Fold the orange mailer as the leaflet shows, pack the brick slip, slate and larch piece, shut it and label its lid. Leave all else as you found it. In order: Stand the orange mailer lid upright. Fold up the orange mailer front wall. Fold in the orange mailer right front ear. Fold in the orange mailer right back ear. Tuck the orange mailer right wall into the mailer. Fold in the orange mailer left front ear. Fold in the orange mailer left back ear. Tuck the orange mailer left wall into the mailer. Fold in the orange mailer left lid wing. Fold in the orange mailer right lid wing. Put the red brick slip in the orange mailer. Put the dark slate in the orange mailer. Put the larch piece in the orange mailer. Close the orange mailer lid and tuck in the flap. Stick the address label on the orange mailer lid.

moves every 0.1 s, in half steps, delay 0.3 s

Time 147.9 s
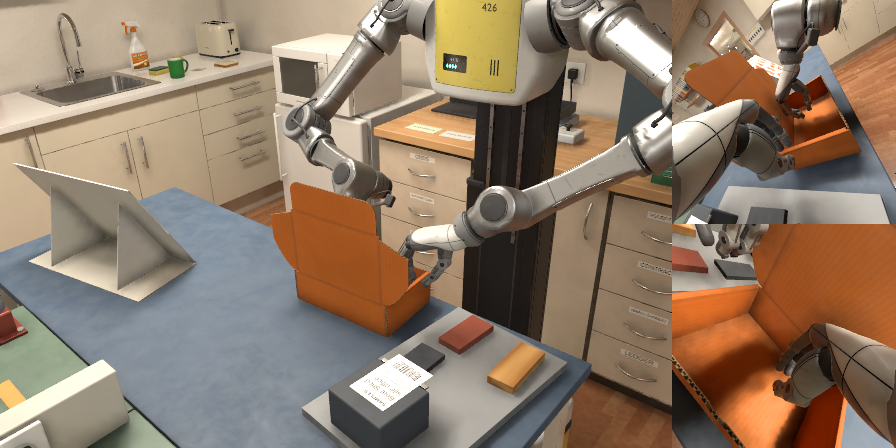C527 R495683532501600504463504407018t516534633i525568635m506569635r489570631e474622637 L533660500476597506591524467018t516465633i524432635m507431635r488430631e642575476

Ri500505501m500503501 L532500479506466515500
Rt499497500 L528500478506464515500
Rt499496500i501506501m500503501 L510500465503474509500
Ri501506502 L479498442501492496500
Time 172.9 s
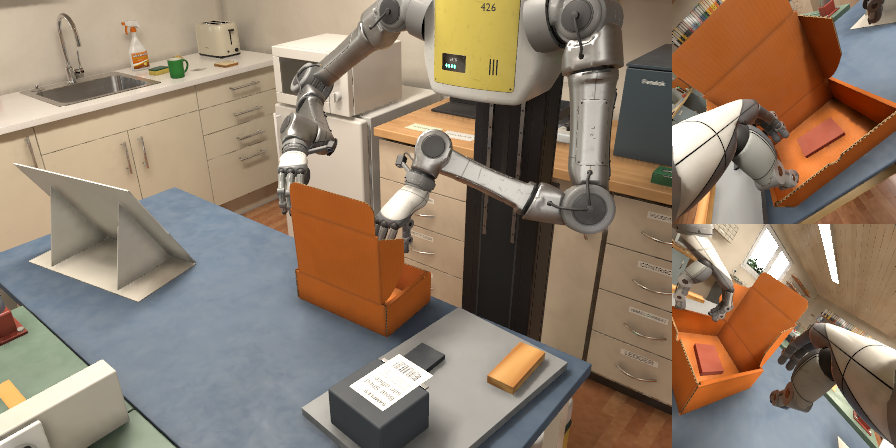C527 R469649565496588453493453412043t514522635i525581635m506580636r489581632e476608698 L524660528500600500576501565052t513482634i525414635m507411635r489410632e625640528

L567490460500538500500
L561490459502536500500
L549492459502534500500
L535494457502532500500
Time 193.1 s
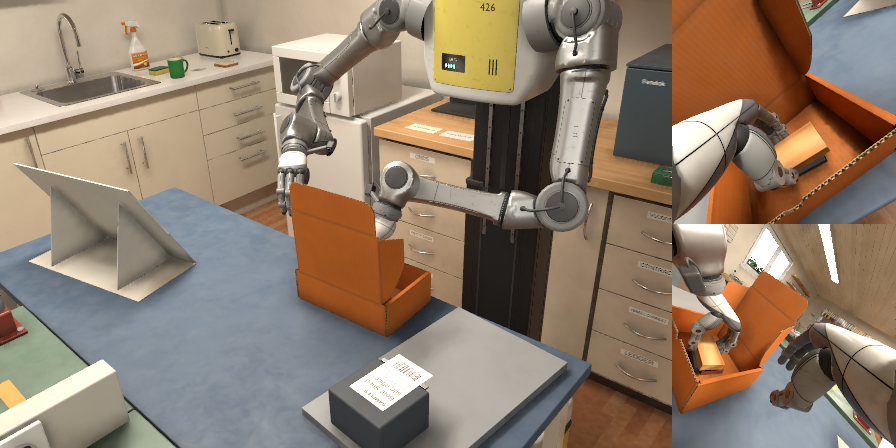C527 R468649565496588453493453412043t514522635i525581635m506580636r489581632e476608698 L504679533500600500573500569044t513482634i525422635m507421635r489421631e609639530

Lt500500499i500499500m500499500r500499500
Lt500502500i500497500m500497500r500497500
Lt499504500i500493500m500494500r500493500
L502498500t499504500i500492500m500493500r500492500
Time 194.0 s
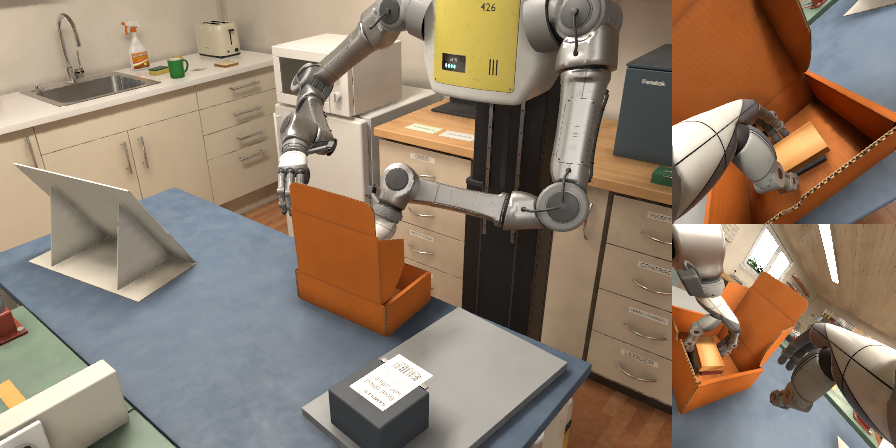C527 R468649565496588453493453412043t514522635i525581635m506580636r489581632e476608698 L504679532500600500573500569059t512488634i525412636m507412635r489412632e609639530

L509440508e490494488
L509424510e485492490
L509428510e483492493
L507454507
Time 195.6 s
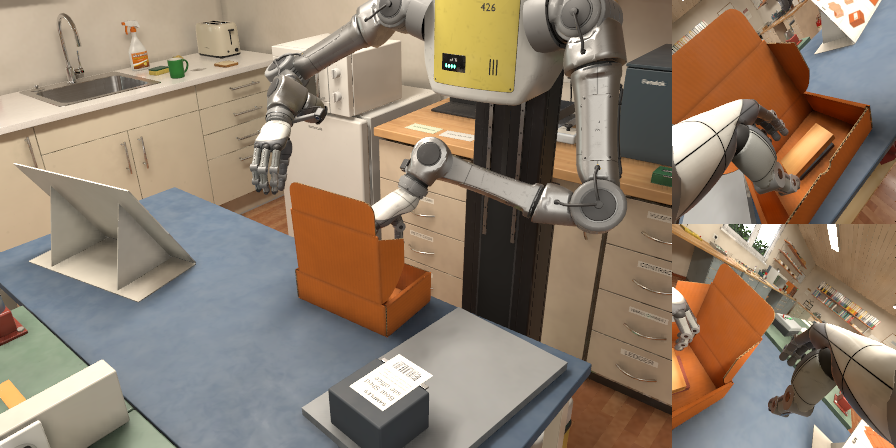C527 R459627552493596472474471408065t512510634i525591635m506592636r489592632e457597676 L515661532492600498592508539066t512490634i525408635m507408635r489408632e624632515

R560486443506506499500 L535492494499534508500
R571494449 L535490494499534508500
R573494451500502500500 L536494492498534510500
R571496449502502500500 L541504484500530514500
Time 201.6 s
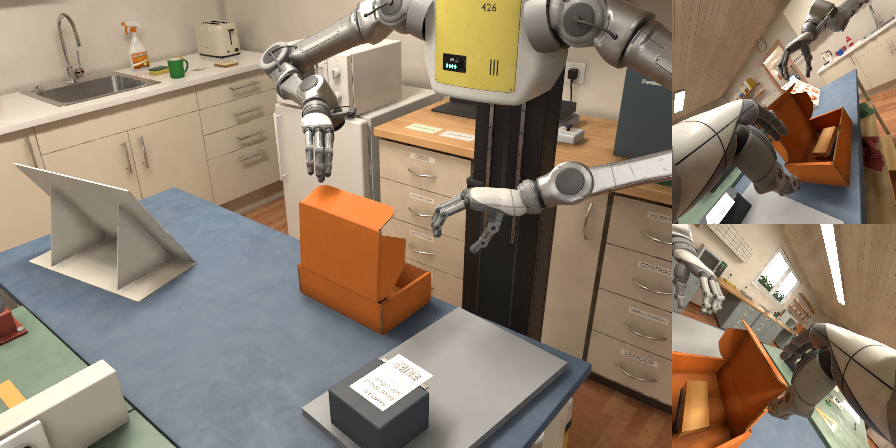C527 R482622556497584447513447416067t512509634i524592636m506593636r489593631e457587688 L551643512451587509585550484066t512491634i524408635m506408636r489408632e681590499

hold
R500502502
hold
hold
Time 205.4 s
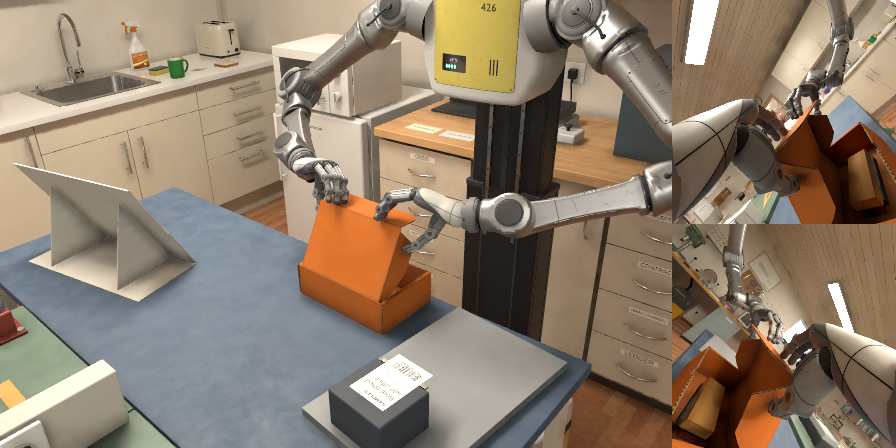C527 R491643552518567428549431447064t512512634i525593635m506591635r489589631e468608685 L523643519428567517554569452067t512491634i524407635m506408636r489408632e655601491

Rt499500500r500497500
Rt499500500i500499500
Rt499499500
Rt499499499i501500500 L500496500
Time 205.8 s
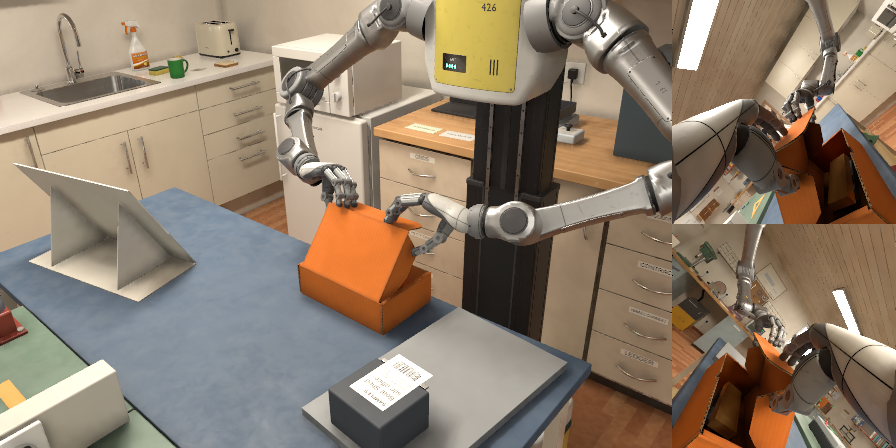C527 R494646556522567429550430449058t513515634i525590635m506590635r489586631e468608685 L527646522429568521552570450066t512490634i524407635m506408636r489408632e655600491

Rt499499500 L497488495495504491500
L496476489491508480500
L493470483490510474500
Ri499500500 L493472481490510472500t500501500
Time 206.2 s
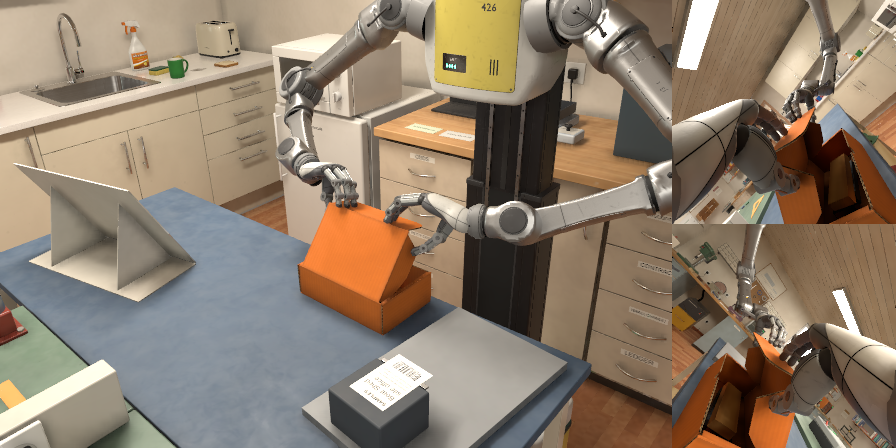C527 R494645555522567429550430449060t513514634i525590635m506589635r489584631e468608685 L526645522431570521553568449066t512490634i524407635m506408636r489408632e654598489

L485482479489510468500
L477496480489510466500
L471504477488508464500
R502500502502500500500 L471506479488508462500
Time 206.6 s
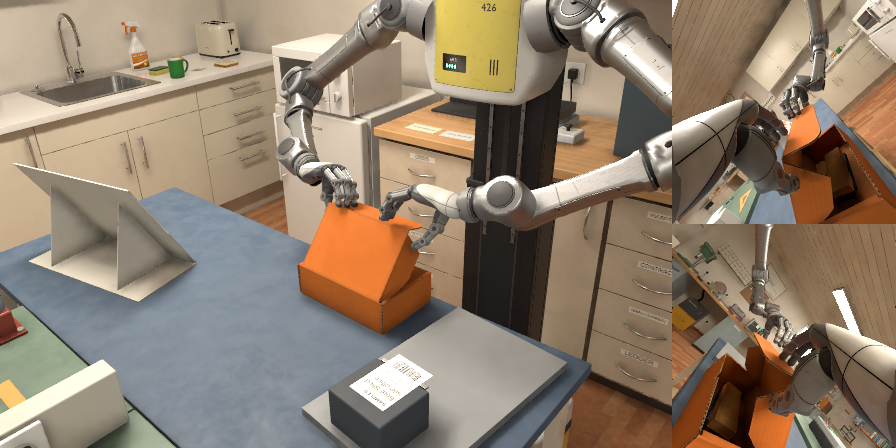C527 R494645555522567429550430449060t512513634i525590635m506590635r489584631e468608685 L525641518448583519561552440066t512490634i524407635m506408636r489408632e642577477

R507492507510502502500 L477500492486506463500
R512486512518504501500 L485496506483504467500
R516480515524506502500 L492492515483502469500
R518478515524506502500 L493492517484502471500
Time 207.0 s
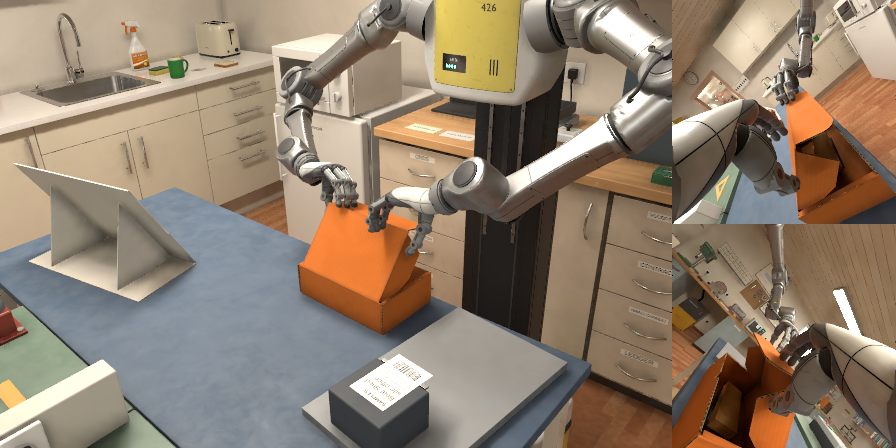C527 R494645556521569431550432447061t512513634i525590635m506589635r489584631e467606686 L520643514472595513568529433067t512491634i524407635m506408636r489408632e619554471

R518476515524506500500t500499500m501502500r500507500 L491494517484502471500i501500500
R518478515523506498500t499496499i500502500m500504500r500509500 L491496517484502471500
R531488507517516493500m500504500 L487498516489502480500
R551498500512526488500 L485502520i502499500
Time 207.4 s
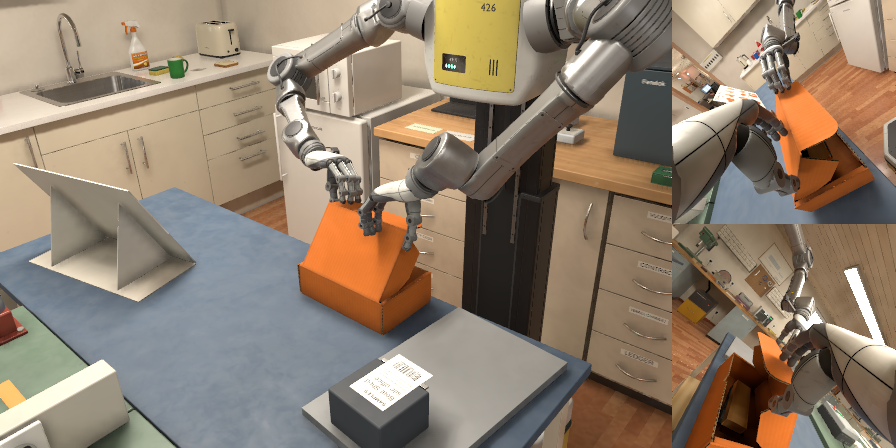C527 R497642559518579442548441435059t512513634i525590635m506588635r489584631e461597685 L519642516491600504571509431066t512491634i524408635m506408636r489408632e604540473

R564502494510532485500t500499500 L484504522
R566502491510534485500e532564491 L485504520500500500500
R566504491509534483500e539570486 L483504517i501497501
R562504492507534483500 L481504519
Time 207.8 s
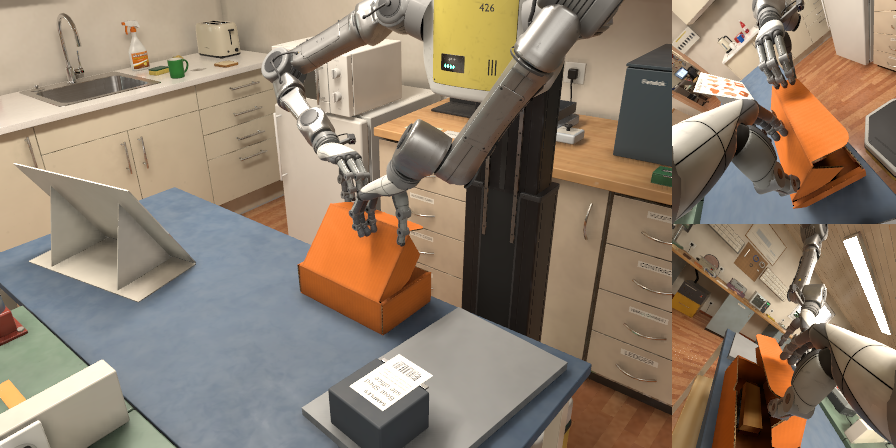C527 R506641560516585450531447421066t512509633i525592635m506592635r489593631e460596684 L515642519502600497571496430066t512491634i525409635m506408636r489408632e587528480

R562506494509534483500 L481504519
R560504494508532485500 L483504519
R541502497506520491500 L492502513
R518500499 L499500506i500498499
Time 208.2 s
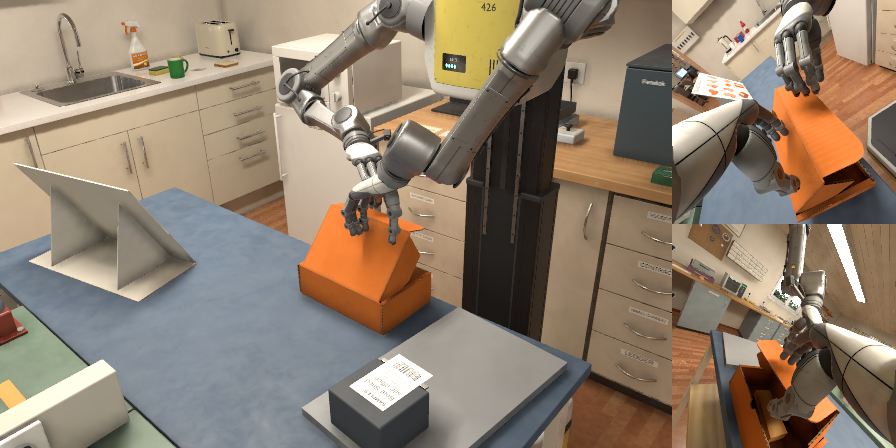C527 R519642558515586452503451413066t512509634i525592635m506592635r489593631e470612681 L511643522503600498571496430066t512491634i525408636m506408636r489408632e582530482

R504498501500502500500 L502500502
R502498500
hold
hold
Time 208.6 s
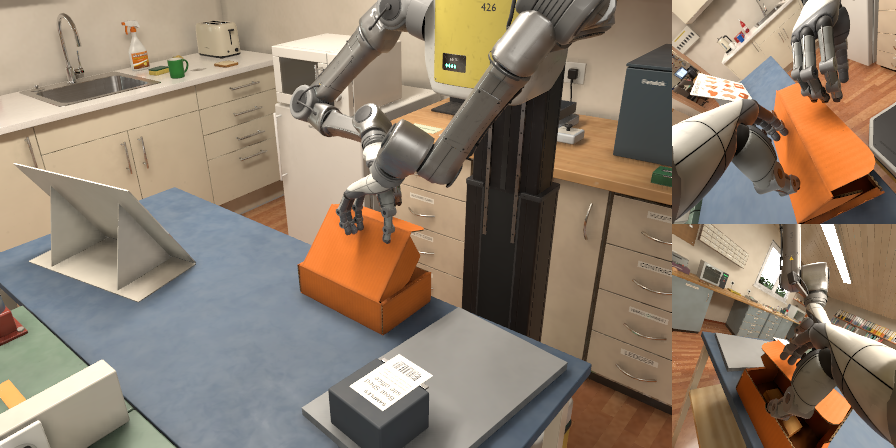C527 R524643557514587453493453412066t512509634i525592635m506592635r489593631e476619679 L509644524502600498571496430066t512491634i525408635m506408636r489408632e580530482

hold
R502500498
hold
R502498498
hold
Li500500501
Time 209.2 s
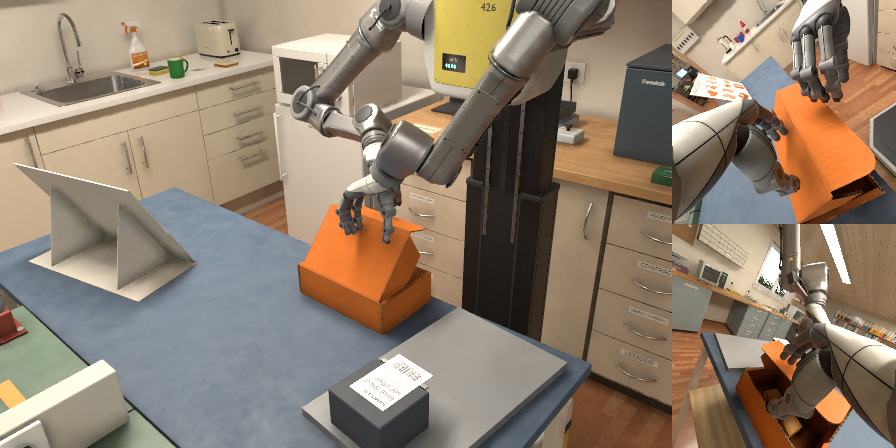C527 R524643557514587453492453412066t512509634i525592635m506592635r489593631e476619679 L509644524502600497571497430067t512491634i525407635m506408636r489408632e580530482

hold
R504508503498500502500 L500504498
R508526503496500501500 L495516491i501500500
R512542502494500501500 L492524489
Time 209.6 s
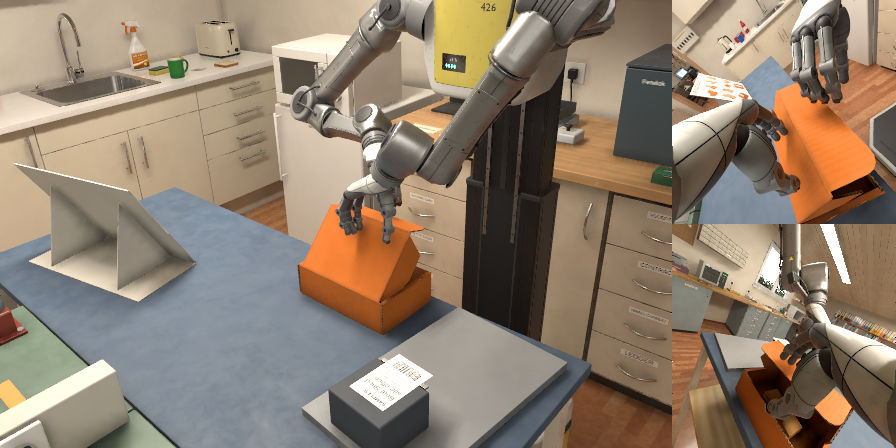C527 R524643557514587453492453412066t512509634i525592635m506592635r489593631e476619679 L509644524502600498571497430067t512491634i525407636m506408636r489408632e580530482

R514548502494500501500 L492526487
R512550500488500500500 L488532484
R507554495478500500500 L481542477
R498556489471500503500 L479542478i500501499
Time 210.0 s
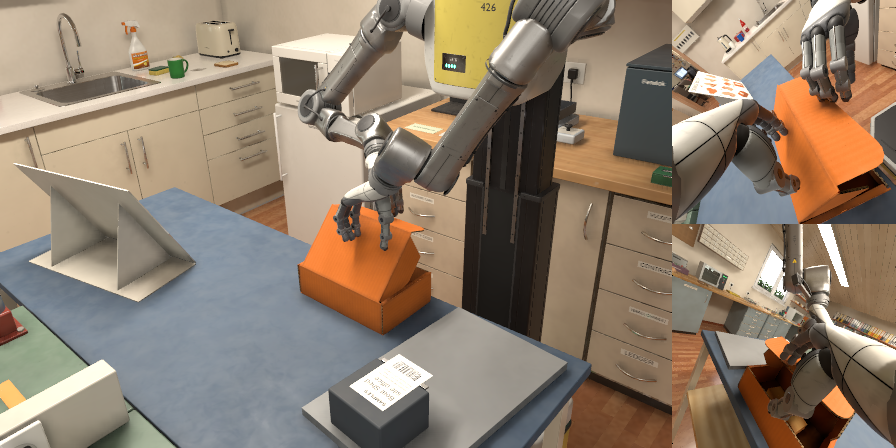C527 R525650557513585449493450414066t512509634i525592635m506592635r489593631e484624683 L507648522503600498571497430067t512491634i525407636m506408636r489408632e579534482

R488550484473500504500 L490526486
R481542477475500502500r499500500 L499510496
R478538474478500500500 L502506498
R481536479482502501500 L502510500
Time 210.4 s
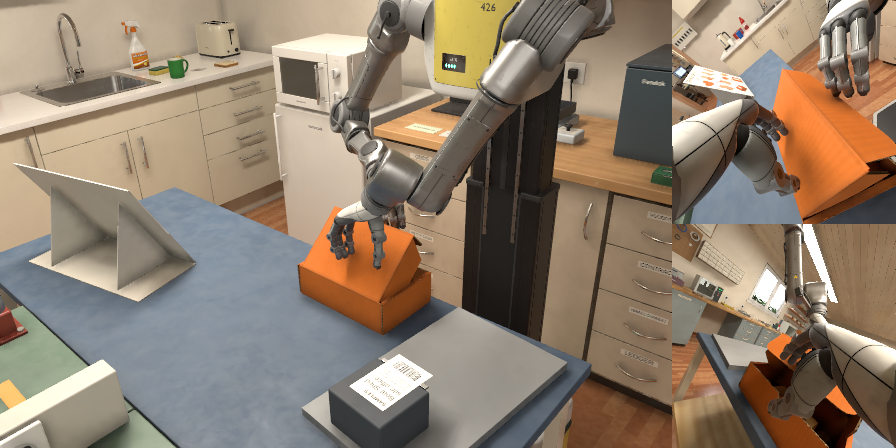C527 R525660555512576437494437423066t512509634i525592635m506592635r489593631e502633690 L504655518503600498571496430066t512491634i525408635m506408636r489408632e576540483

R488530486490502500500 L502514500i500500501
R495524495 L504516503
R503520505 L507516507
R509518510 L511518510
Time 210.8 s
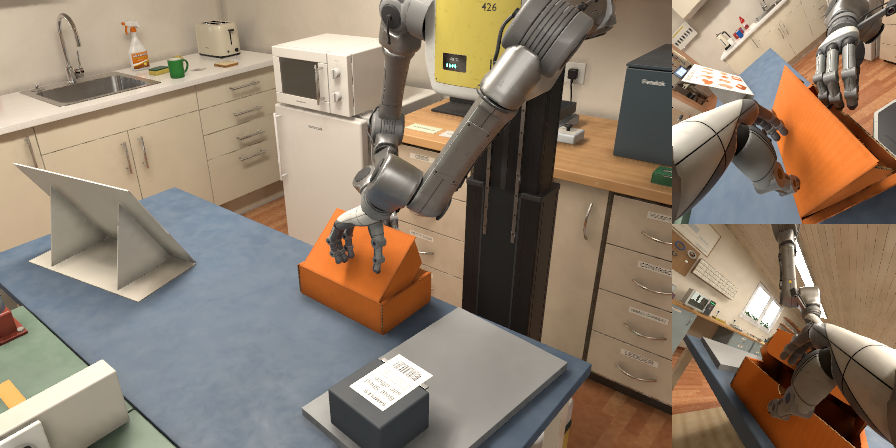C527 R521667550512566426495425433066t512509634i525592635m506592635r489592631e533642686 L504658517502600498571497430066t512491634i525408635m506408636r489408632e576543483

R510516512e528502501 L512520512
R509510518r498503500e523500506 L514518512
R506498525r498504500 L516514515
R502490535r498505500 L517510517i503499500
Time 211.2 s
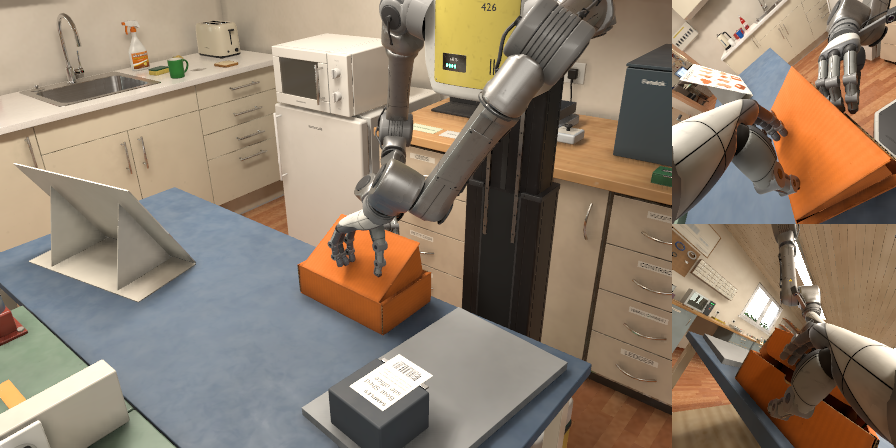C527 R523672551511566426495426433066t512509634i525592635m506592635r489590631e539643686 L505660519502600498572498430066t512491634i523409635m506408636r489408632e577546482

R500486540 L515508519
R501486543r499505500 L516506517i504499500
R501486541r501500500 L516504517
R498484538502502500500 L517504517
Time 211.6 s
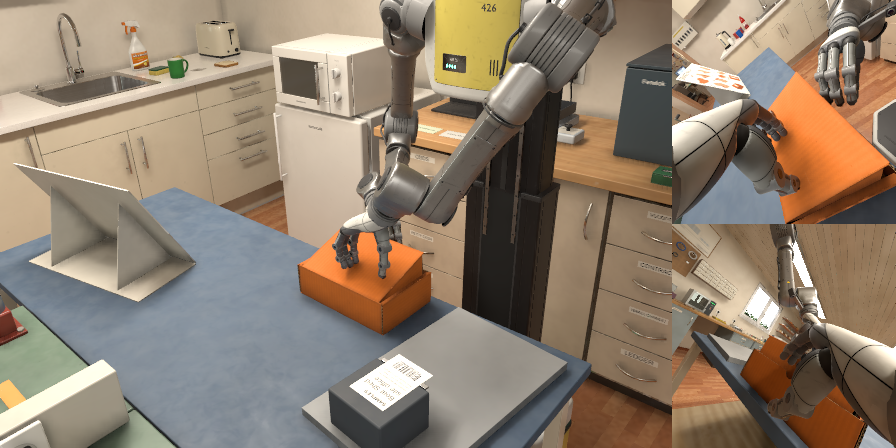C527 R524672557511566426495426433066t512509634i525592635m506592635r488592631e541642689 L507662520502600498572497430066t512491634i524408635m506408636r489408632e578548481

R486482536510502502500r501498500 L521508522
R476478537516502503500 L526512525
R470476538515502505500 L528512527
R468478537515502505500 L528512529i500501500
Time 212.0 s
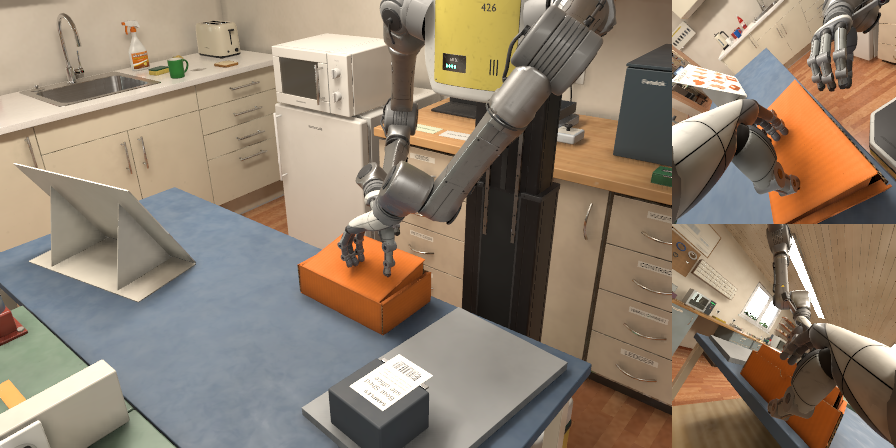C527 R522668566510568428495428431066t512509634i525592635m506592635r488594631e539636700 L510663524502600498572497430067t512491634i526407635m506408636r489408632e580549481

R470478536515502505500 L526510527
R472478536515502505500 L528512527
R472478538517502505500 L528512527i499501501
R463476539519500505500 L523510522i499500500
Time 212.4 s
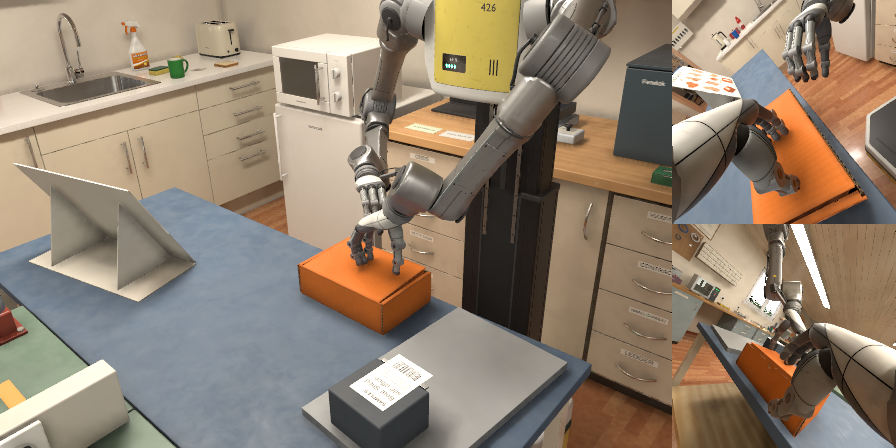C527 R515664574507577437495437423066t512509634i525592635m506592635r488593631e520628709 L516666530502600498571497430067t512491634i526408635m506408636r489408632e583553479

R445470538521498507500
R431468539521498507500 Lm501499500
R425466540523498508500
R440472533519498507500 L504490501
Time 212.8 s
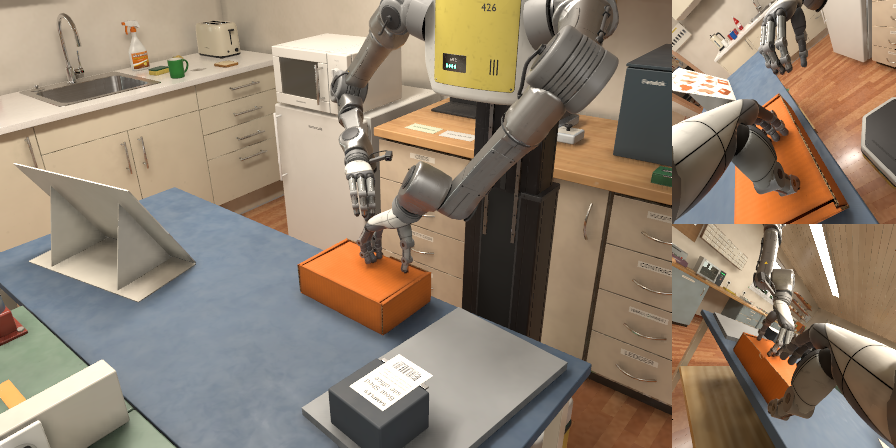C527 R507660583504585448497448415066t512509634i525592635m506592635r488593631e496612714 L520667534502600497571497430066t512491634i525408635m506408635r489408632e585556479

R471484518 L506466501
R495494505504500503500 L504444501
L504438501
R504498501 L502450500
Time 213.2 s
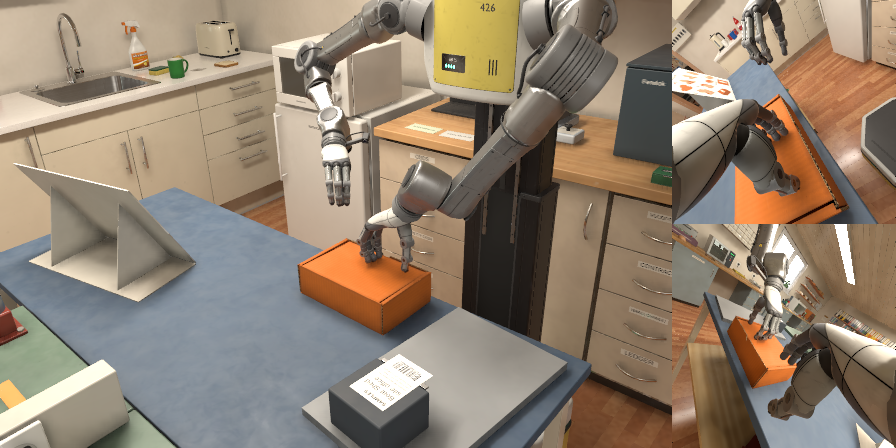C527 R494655590501591459500459409066t512509634i525592635m506592635r488593631e478593714 L519665534502600497571497430067t512491634i525408635m507408635r489408632e585553478

L502474500
hold
hold
hold
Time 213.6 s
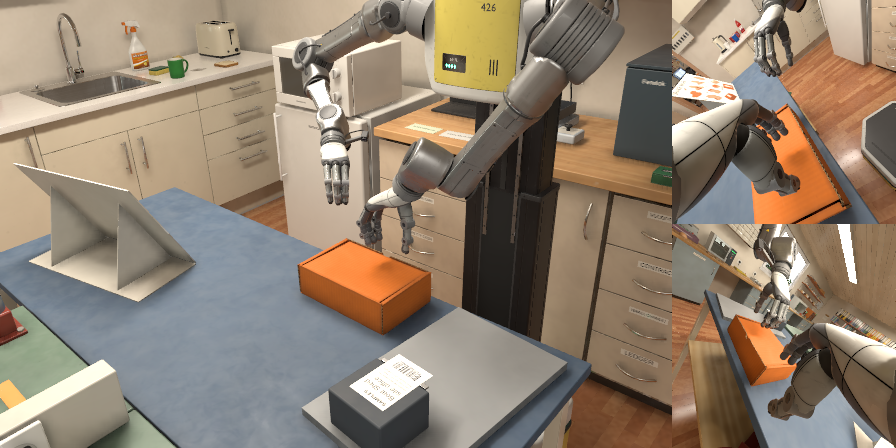C527 R494655590500591460500460409066t512509634i525592635m506592635r488593631e478592714 L520655534502600497571497430067t512491634i525408635m507407635r489408632e585545478

hold
hold
L504498499
hold
hold
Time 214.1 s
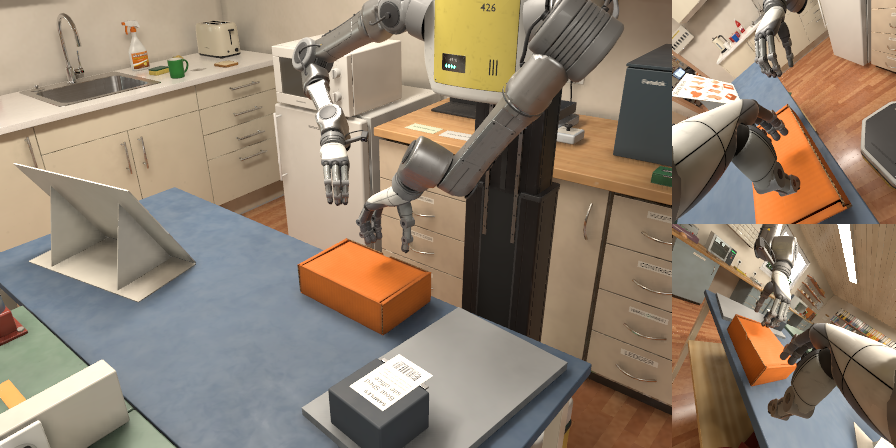C527 R494655590500591460500460409066t512509634i525592635m506592635r488593631e478592714 L520655534503600497571496430067t512491634i525408635m507407635r489408632e585544478

hold
L508498475501488508500t501497500i500503500m500503500r500503500
L514498452501476518500t501493500i500507500m500507500r500506500
L520498438500468522500t502490500i500510500m500510500r500510500
L520500436500468522500t502489500i500511500m500511500r500511500
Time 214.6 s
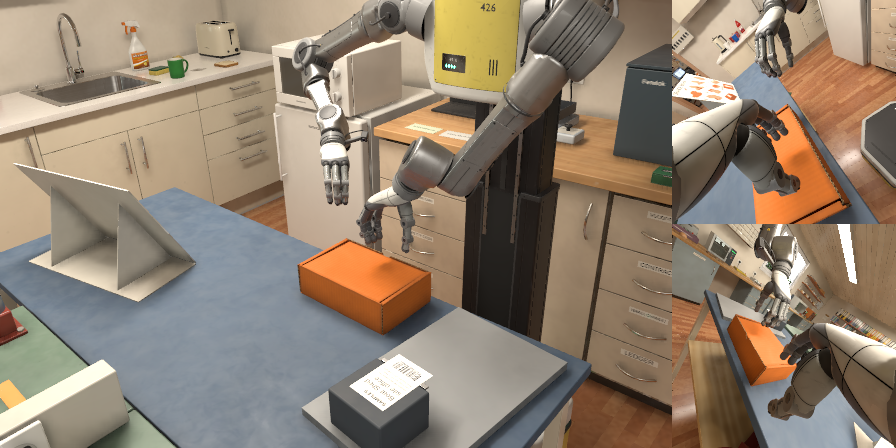C527 R494655590500591460500460409066t512509634i525592635m506592635r488593631e478592714 L520655533502600497572497430067t512491634i525408635m507407635r489408632e589545477

L518500440500468522500t502490500i500511500m500511500r500511500
L516500442500468524500t501492500i500505500m500505500r500505500
L514500439500468524500t500498500i500504500m500504500r500504500
L516500438500468522500t500498500
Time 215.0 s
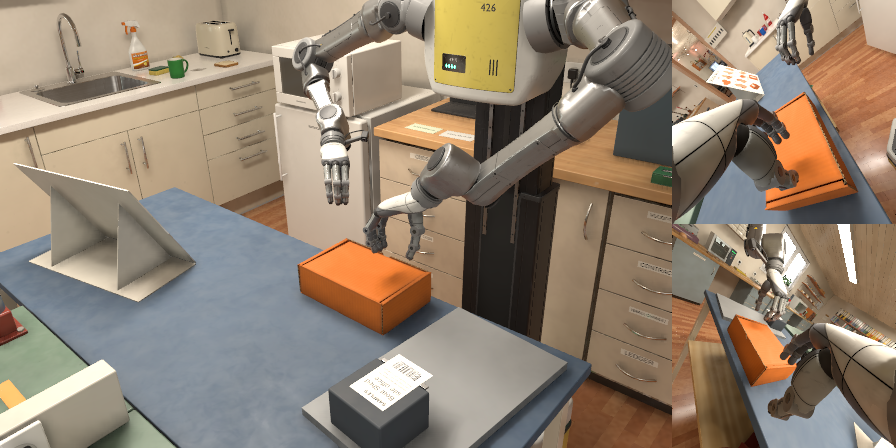C527 R494654590500591460500460409066t512509634i525592635m506592635r488593631e478592714 L522655521488599497585509448044t514480634i525419635m507419635r489419632e614560472

L516500440500468522500t500498500i499503500
L516500442500468524500t501488498i499508499m500504499
L516502440498468524500t500499500i499500500m500501500e580584545
L516502440498468524500i500498500
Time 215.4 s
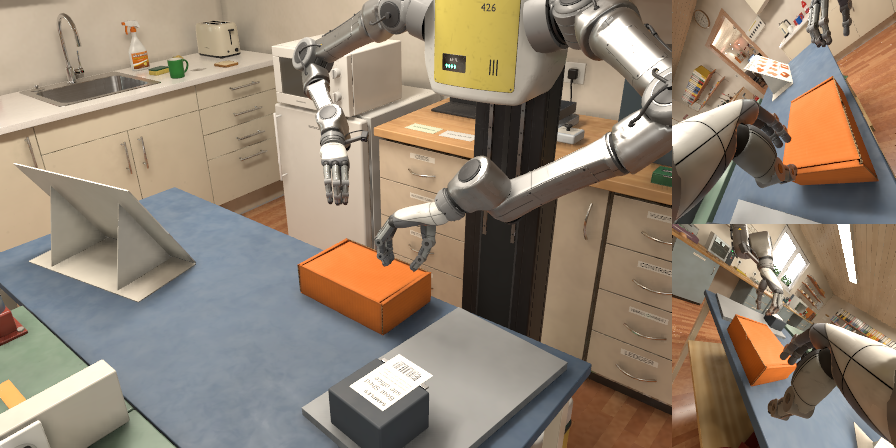C527 R494655590500591460500460409066t512509634i525592635m506592635r488593631e478592714 L524654508474596493592523469034t514475634i525425635m507424635r489424632e637577476

L516502442500468524500
L515500444500468522500
L513500443500466522500
L514500441498466524500
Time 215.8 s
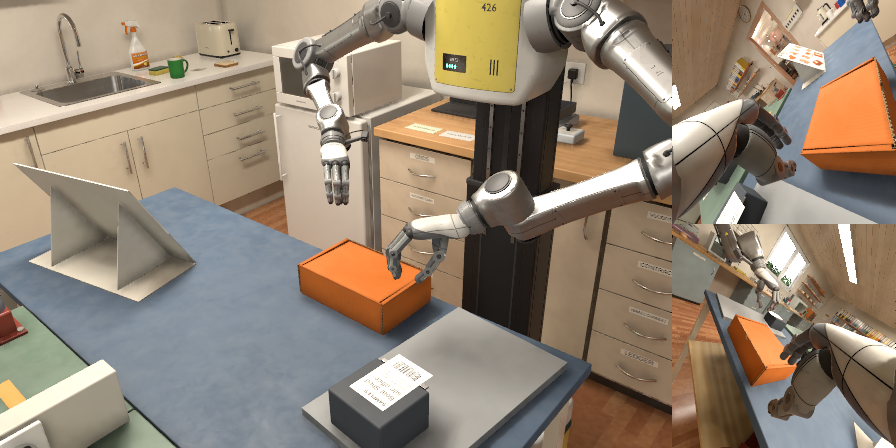C527 R494655590500591460500460409066t512509634i525592635m506592635r488593631e478592714 L526654495461591486592538490030t515472634i524426635m507426635r489424632e652593486

L514502441498466524500
L513502443498468522500
L513502443498468522500
L514502441498466522500
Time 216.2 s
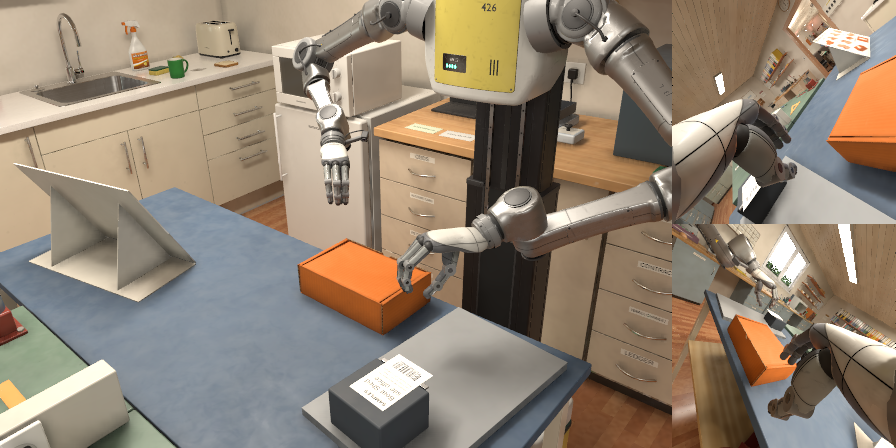C527 R494655590500591460500460409066t512509634i525592635m506592635r488593631e477592714 L529654482451584476585552511031t515473634i524425635m507426635r489424632e660611501

L513502443500466524500e469590604
L511500443500466524500e452586610
L511502443498466522500e430584616
L509502445498470522500e400580628
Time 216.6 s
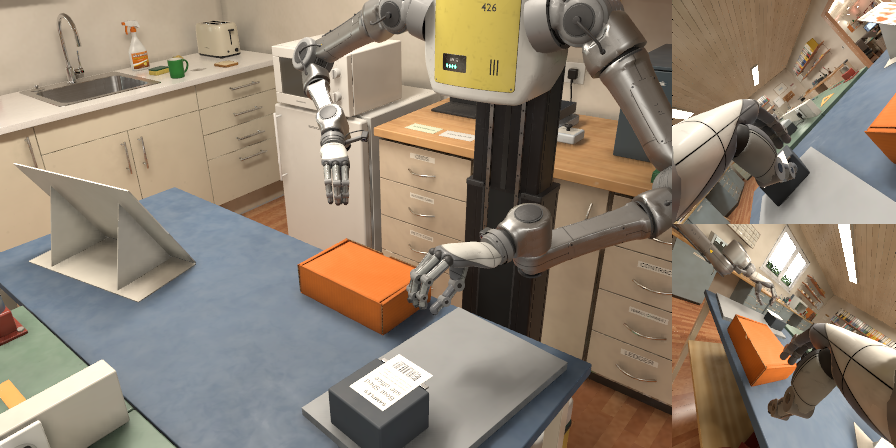C527 R494655590500591460500460409066t512509634i525592635m506592635r488593631e477592714 L531654469445576465571564529031t515473634i524425635m507426635r489424632e658629520

L501516458495480519500e356576653
L492536474489490516500e321556653
L486556488488496514500e322526621
L481552491485498518500e353500569
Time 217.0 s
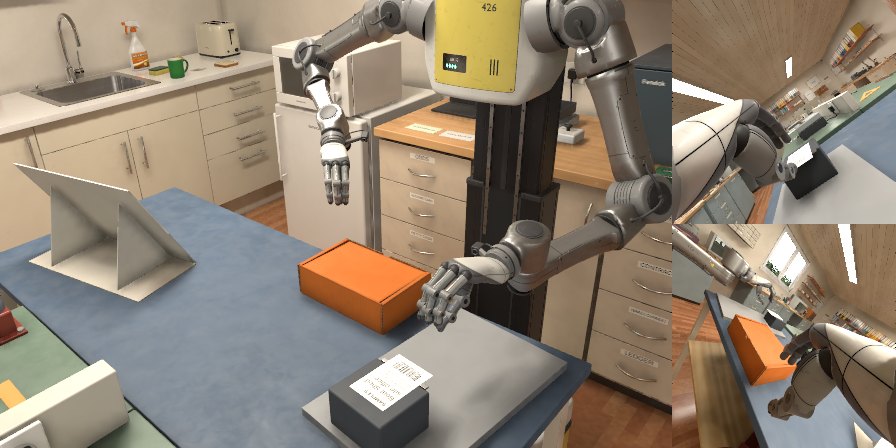C527 R494655590500591460500460409066t512509634i525592635m506592635r488593631e477592714 L532654457442566452552575542031t515473634i524425635m507426635r489424632e639645545

L487538494490498515500
L497516495495498507500
hold
hold
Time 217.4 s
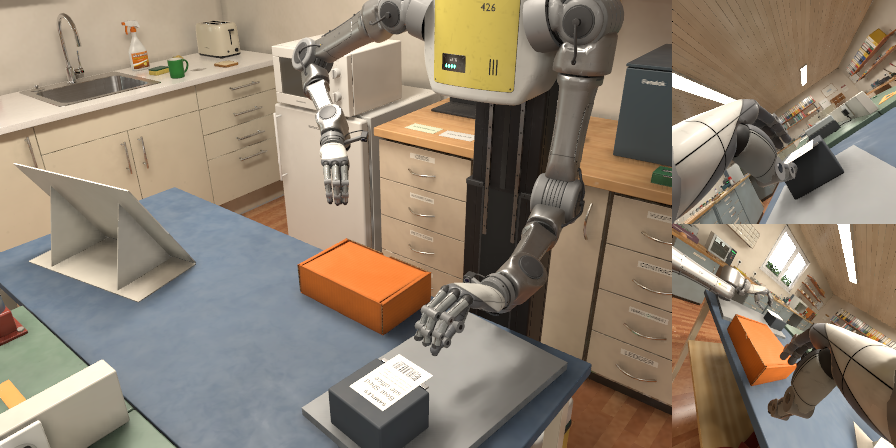C527 R494655590500591460500460409066t512509634i525592635m506592635r488593631e477592714 L528664453436555446542584535031t515473634i524425635m507426635r489424632e610647562

hold
hold
hold
L500500500
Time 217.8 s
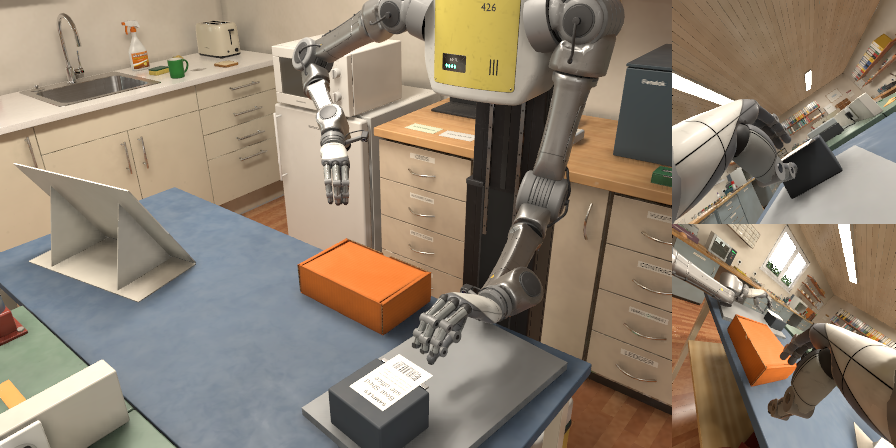C527 R494655590500591460500460409066t512509634i525592635m506592635r488593631e478592714 L528665453436553445540585535031t515473634i524425635m507426635r489424632e609647562

hold
hold
L493498491m500501500r500501500e498498486
L483500483t501497500i500504500m500504500r500505500e494496473
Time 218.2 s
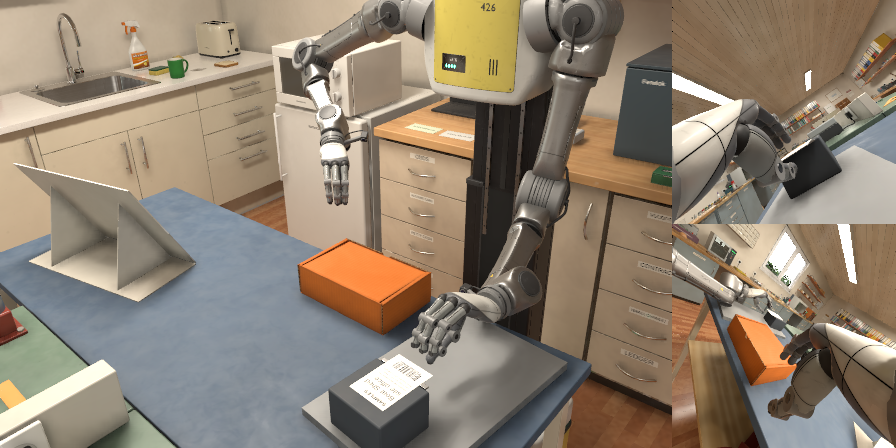C527 R494655590500591460500460409066t512509634i525592635m506592635r488593631e477592714 L528665453436553445540585535031t515473634i524425635m507426635r489424632e609647562

L479500478t501496500m500505500r500505500e491496468
L479500478i500504500e491496470
L479500478t500497500m500501500e491494470
L481500483t501489497i500506498m500503498r500505500e490492472
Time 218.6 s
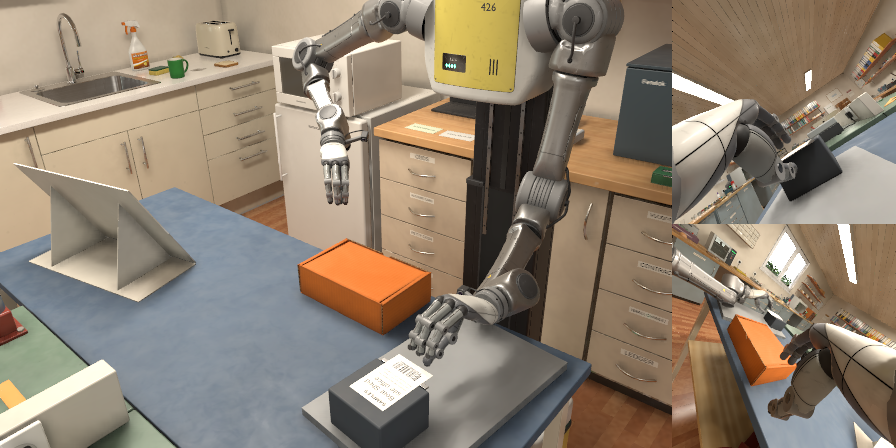C527 R494655590500591460500460409066t512509634i525592635m506592635r488593631e477592714 L525665451436553445540585535028t515472634i524427635m507428635r489427632e608646558

L487498490t500499500i500502500m500503500r500504500e495496481
L497498495t500498501i500503501m500504501r500506500e500498490
L502498498m500503501r500505500e503500494
L502496498t500498501i500504500m500505500e503500494
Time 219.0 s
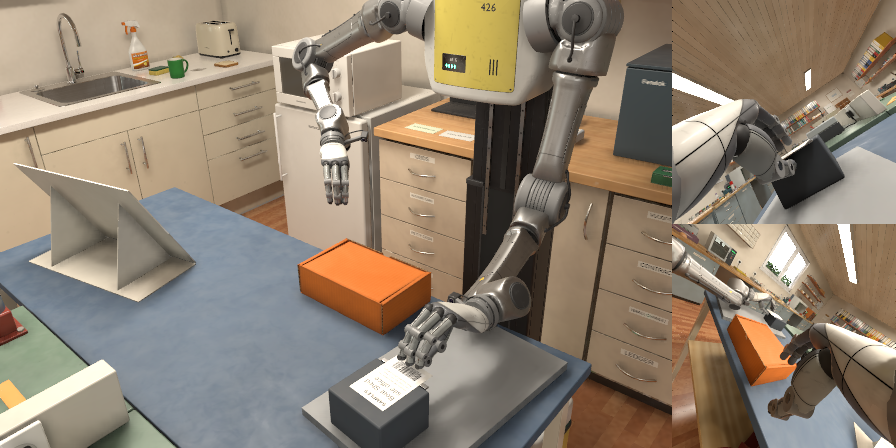C527 R494655590500591460500460409066t512509634i525592635m506592635r488593631e478592714 L521665447436553445540585535020t516467634i524431635m507431635r489430632e606645554

Lt501495500i500506500e501500494
L500496498t500495499i500504499m500501500r500503500
Lt501485495i499509497m500504498r500505500
L502496500t500498500i500503500m500503500r500503500
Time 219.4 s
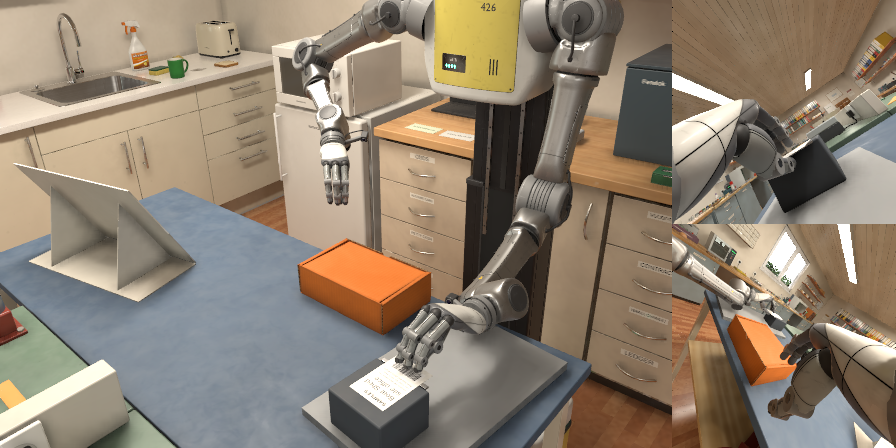C527 R494655590500591460500460409066t512509634i525592635m506592635r488593631e478592714 L520665446436553445540585535013t516465635i525435636m507436635r489437632e607645552

Lt500499501i501502501m500504500r500505500
Lt499507502i501496501m500503501
Lm500504500
L502494498t501491497i499506498m500502499
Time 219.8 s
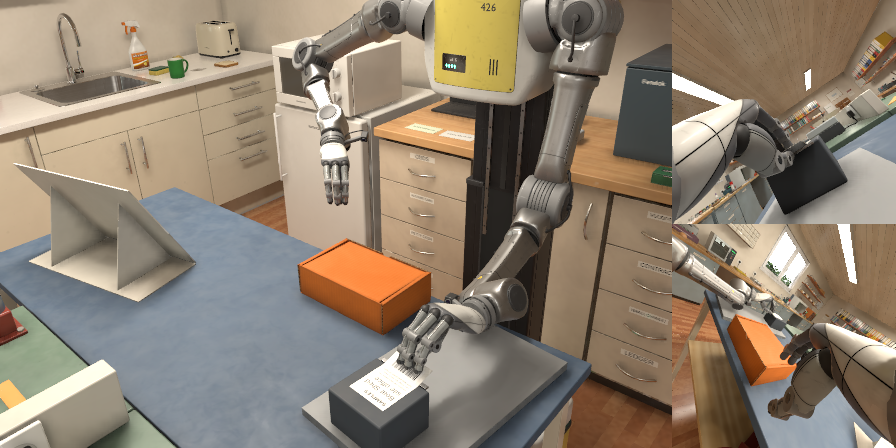C527 R494655590500591460500460409066t512509634i525592635m506592635r488593631e478592714 L520665446436553445540585535001t517457633i524441635m507440635r489441632e607645552

L496476489505500495500t503476491i498515495m499504497
L489456482510500487500t504466484i496521491m499507495r500502500
L488446476512500486500t503469485m499509495r500508496
L490448476512500486500t503472486i497518492r500507497
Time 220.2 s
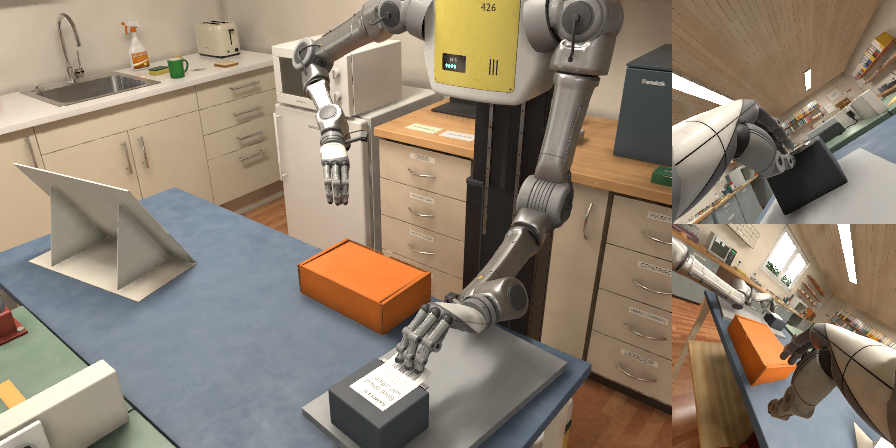C527 R494655590500591460500460409066t512509634i525592635m506592635r488593631e478592714 L519664446436554445541584535000t517459634i525442635m507443635r489444632e608645551

L487456478512500486500t502474487i500519491m499510495
L483464483512500488500t502475487
L482470485512500488500t501475487
L481466483512500486500t501475487i495518491
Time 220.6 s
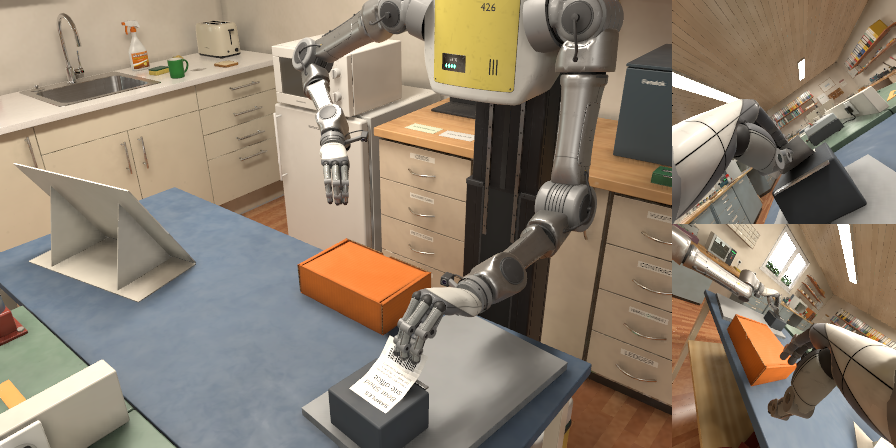C527 R494655590500591459500459409066t512509634i525592635m506592635r488593631e478592714 L516654441443565450549576542000t518453632i521442635m506443634r489450629e619642534

L477454478517502481500t501475488r500499500
L472442473522502475500t501476488
L478444476522500475500t501476488i501520490m501508496r501500500
L484450483520500477500t500476488i503521490
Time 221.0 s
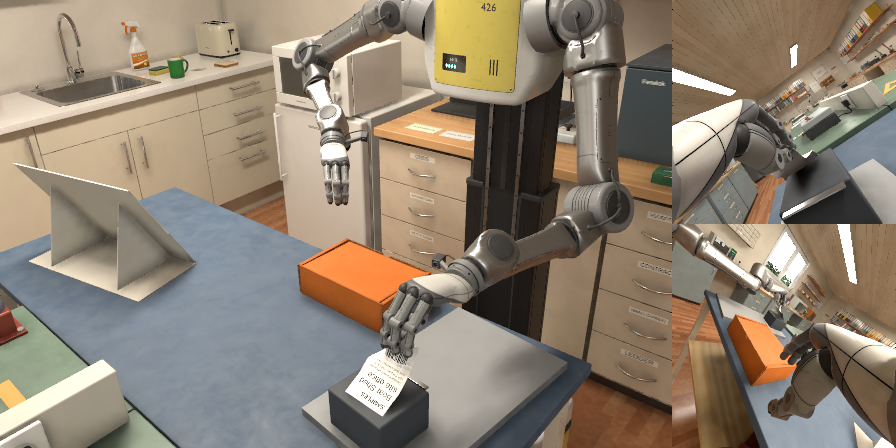C527 R494655590500591460500460409066t512509634i525592635m506592635r488593631e478592714 L512648437450575456556567549000t518453632i522442635m505444634r489451629e626631513

L487450490517502481500t500476488
L487452492515502482500t499477489i498520491
L493470495t499477488i498520490r499500500
L500486498503500494500t499477489
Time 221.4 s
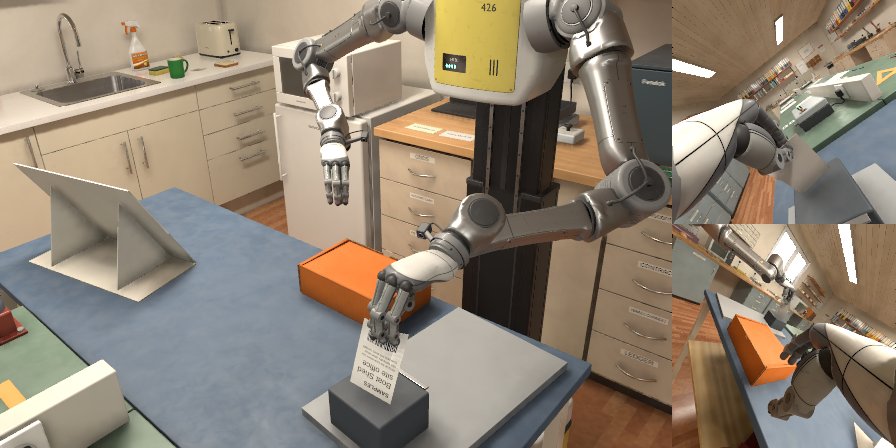C527 R494655590500591460500460409066t512509634i525592635m506592635r488593631e478592714 L508638433464588468566548558000t518452632i523442635m507443635r489450629e625612493

Lt499476489m499510495
Lt498476489
L501498508t498476489
L498500548t498476488
